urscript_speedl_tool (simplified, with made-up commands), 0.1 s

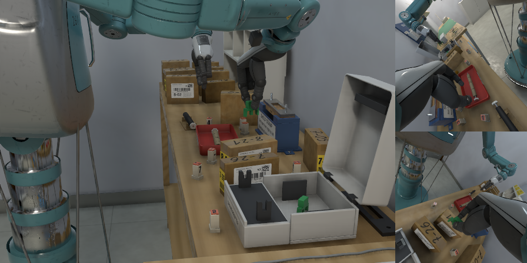R 110 229 918, 0 100 0, -47 0 88, 0, tips 16 36 124, 16 58 125, 7 45 63. L 9 264 1297, 0 100 0, -24 0 97, 18, tips 15 -23 124, 15 -70 126, 7 -43 74. Base. Camera 422, 0 30 95, 100 2 0

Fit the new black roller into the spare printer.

right: speedl(in_tool([0.000, 0.000, 0.000, 0.00, 0.00, 0.00]), a=5)
right: rq_move(255)
right: set_thumb([0.000, 0.000, 0.000])
right: set_index([0.000, 0.000, 0.000])
right: set_middle([0.000, 0.000, 0.000])
left: speedl(in_tool([0.036, 0.070, 0.008, -0.17, -0.04, 1.18]), a=5)
left: rq_move(206)
left: set_thumb([0.000, 0.000, 0.000])
left: set_index([0.000, 0.000, 0.000])
left: set_middle([0.000, 0.000, 0.000])
set_base([0.000, 0.000, 0.00])
